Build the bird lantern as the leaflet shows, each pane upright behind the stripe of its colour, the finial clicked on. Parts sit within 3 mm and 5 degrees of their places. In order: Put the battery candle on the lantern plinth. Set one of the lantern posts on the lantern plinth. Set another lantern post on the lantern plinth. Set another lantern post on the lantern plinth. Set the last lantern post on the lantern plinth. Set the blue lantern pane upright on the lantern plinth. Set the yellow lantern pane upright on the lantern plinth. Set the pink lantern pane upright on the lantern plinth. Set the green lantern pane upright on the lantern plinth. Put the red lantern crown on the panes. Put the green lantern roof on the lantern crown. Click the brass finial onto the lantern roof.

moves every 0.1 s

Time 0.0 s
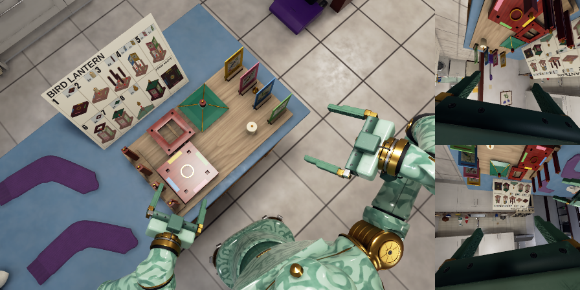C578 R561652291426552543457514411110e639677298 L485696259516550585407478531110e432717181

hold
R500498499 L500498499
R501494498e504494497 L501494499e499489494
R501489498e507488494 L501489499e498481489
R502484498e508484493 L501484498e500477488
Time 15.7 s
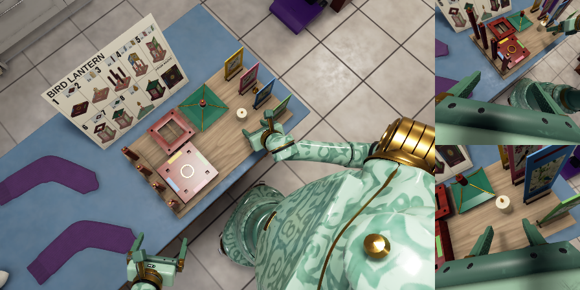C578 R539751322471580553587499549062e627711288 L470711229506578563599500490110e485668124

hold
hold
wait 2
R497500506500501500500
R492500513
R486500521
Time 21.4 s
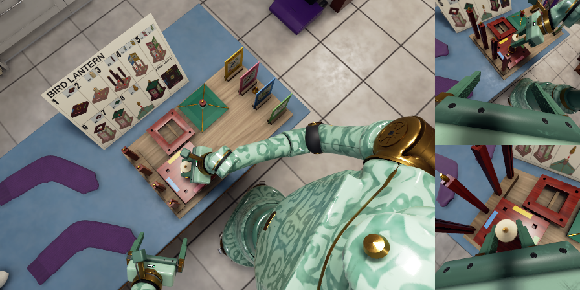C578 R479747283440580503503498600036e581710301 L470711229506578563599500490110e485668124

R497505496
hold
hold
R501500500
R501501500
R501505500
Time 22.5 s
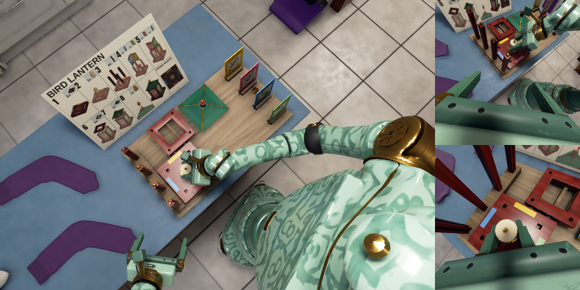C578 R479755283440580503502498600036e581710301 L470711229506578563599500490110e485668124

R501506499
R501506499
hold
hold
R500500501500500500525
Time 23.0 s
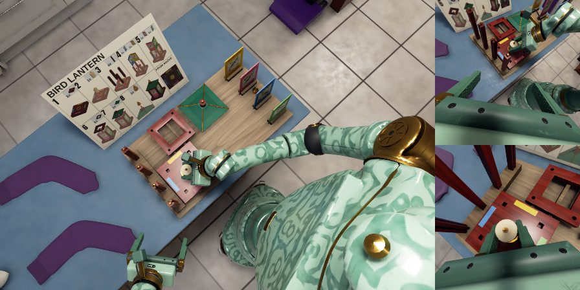C578 R479757282440580503502498600039e581710301 L470711229506578563599500490110e485668124

hold
R500500500
hold
R501499500 L501500500500500500460
R502494500 L501500502500498500460
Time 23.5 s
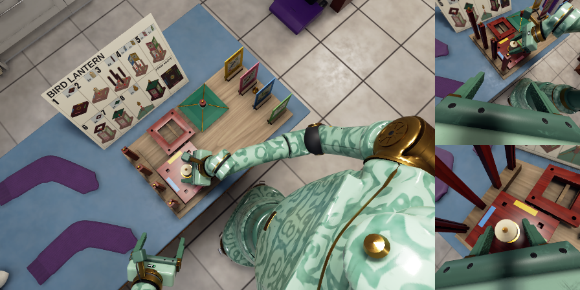C578 R479756282440580503502498600061e581710301 L470711229506578563600500490080e485668124

R505487500 L501501505500495500460
R509476500 L501503509499490500472
R512468500500500500518 L502505513499486500500
R510467501e504498507 L502505516499483500500
R508471504500499500500e502497509 L502505517499482500500
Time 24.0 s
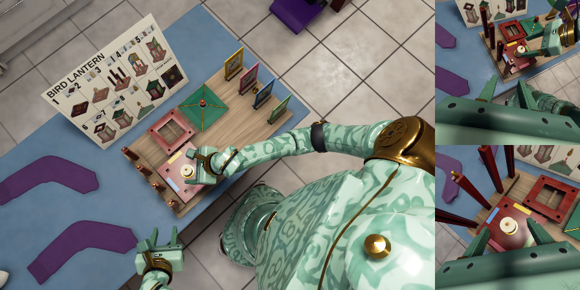C578 R483742283439580503502498600079e584710303 L471714235492579561599500513042e485675129

R513478513500496500500 L501504518499481500500
R522485522500492500500 L502505518499481500500
R529489530500490500500 L503505518499481500500
R533491535500489500500 L503506517499481500500
R535492536499488500500 L502506516499481500500
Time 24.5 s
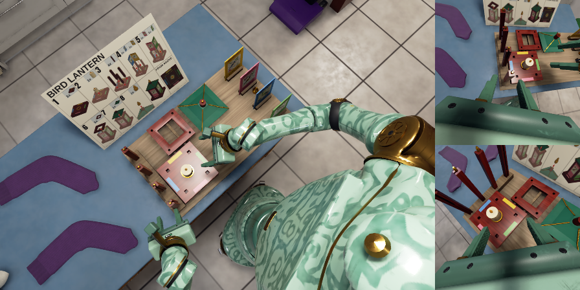C578 R497735297440580493486498599079e596705318 L472717245472579554588500547042e487690143

R535493536499488500500 L502507515499481500500
R536493537500488500500 L503509515499482500500
R536493537500487500500 L503511513499484500500
R536494537500487500500 L502511509499489500500
R536494537500488500500 L501510505499494500500
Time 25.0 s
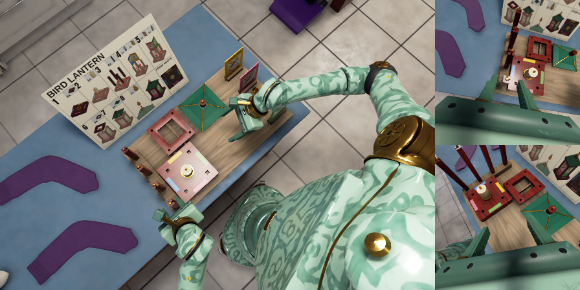C578 R516731317443580479464498593079e617686337 L472722251459580543572500569042e493701159

R536493537499488500500 L501506502500497500500
R536493537499488500500
R536493537500488500500e524462510
R536493537500488500500e520467506
R536494536500488500500
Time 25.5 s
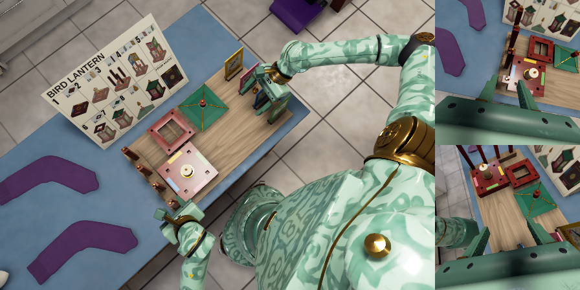C578 R536728337450580467444499583079e631664345 L473723251458580542571500570042e494702160

R535494535500488500500
R533494533500489500500
R530494530500490500500
R522496521500493500500
R513498513500496500500
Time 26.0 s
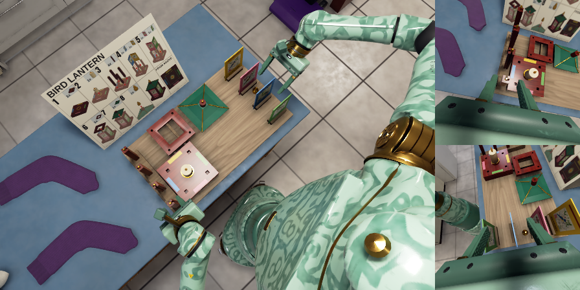C578 R550725352456580459431499572079e635653346 L473723251458580542571500570042e494702160

R506499506 L500500499
hold
hold
hold
hold
L499504501
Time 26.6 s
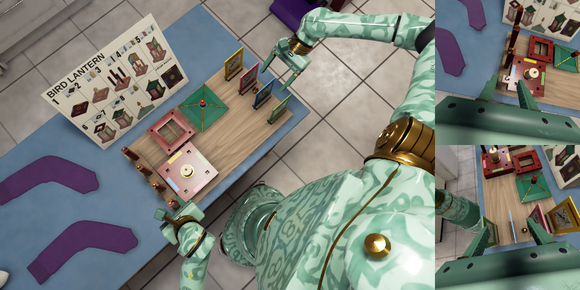C578 R551725353456580458430499572079e635653346 L473723251458580542571500570042e494702160

L497508502
L496513503
R500500500500499500500 L495517504
L495517504
L496515504
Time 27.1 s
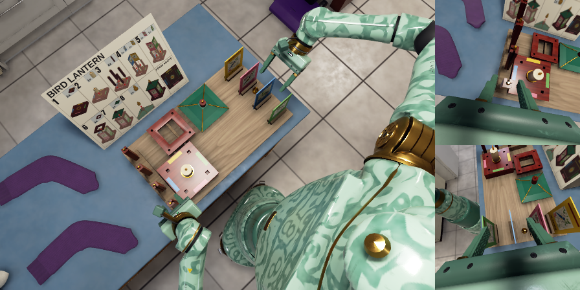C578 R551725353457580458430500571079e635653346 L470731253458580542571500570042e495702160

L497512503
R501499499 L498509502
L499505501
hold
hold
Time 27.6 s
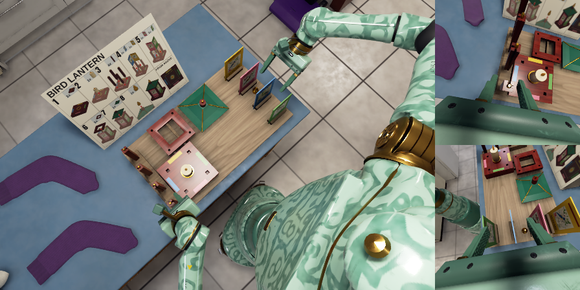C578 R551725353457580458430499571079e635653346 L469735254458580542571500570042e495702160

R500500500 L501500500500500500460
L501500500499500500460
L500499499500500500476
L500499499500500500500
hold
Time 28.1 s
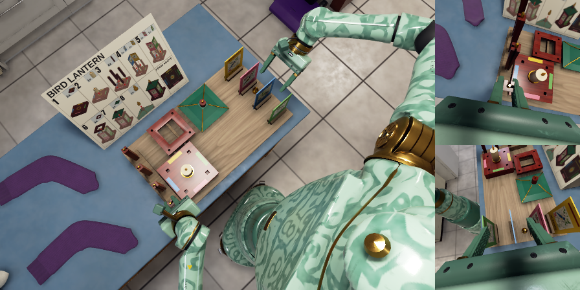C578 R551725353457580458430499571079e635653346 L469735254458581542571500570017e495703160

hold
hold
L500494500
L500486500
L500475500
L500465501
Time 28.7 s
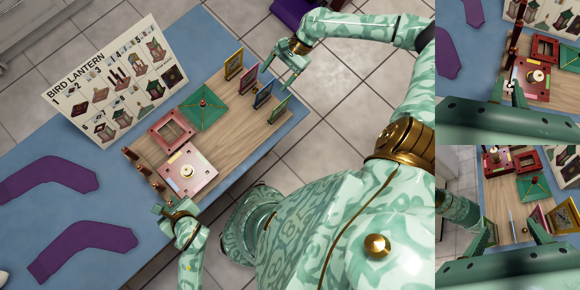C578 R551725353457580458430499571079e635653346 L469729254458581542571500570017e494702161

L501456502
L503453505
L507458511
L512470517e497500534
L515491520500501500500
